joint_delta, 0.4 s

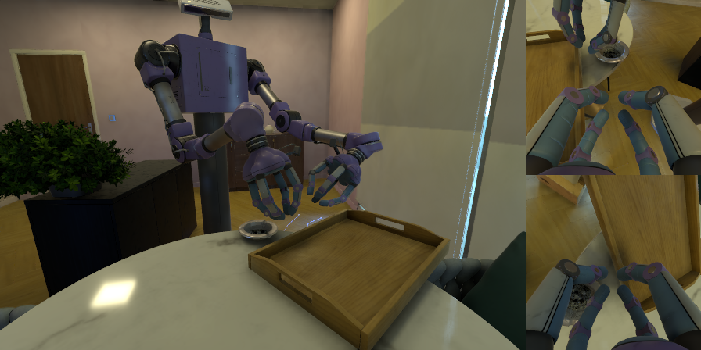R joints 16 -7 94 30 -104 97, 668 -190 834, 41 8 -91, 40 -91 11, 30, tips 0 -26 177, 21 0 176, 0 23 176, -22 0 177. L joints 42 -4 41 90 -117 72, 648 -4 829, -21 -79 -57, -79 -21 58, 30, tips 0 25 179, 25 0 179, 0 -25 179, -25 0 179. Camera 1083 -641 1081, -72 66 -23, 68 73 -3

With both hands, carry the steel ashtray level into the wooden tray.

R405520603488565619499t500500501i503500501m500501501r498500501 L490472500464533488501t500500500i500500501m500500501r500500501
